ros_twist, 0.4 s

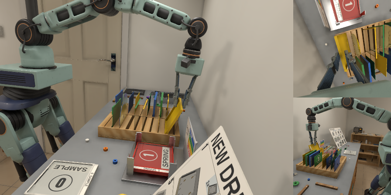R 685 -56 961, -8 4 -100, -100 -1 8, 22. Base. Camera 628 -742 1178, -11 95 -29, 99 14 7

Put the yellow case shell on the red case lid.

twist: {linear: {x: -0.035, y: -0.002, z: 0.004}, angular: {x: 0.00, y: 0.16, z: -0.01}}
gripper: {position: 0.014}
cmd_vel: {linear: {x: 0.000, y: 0.000}, angular: {z: 0.000}}
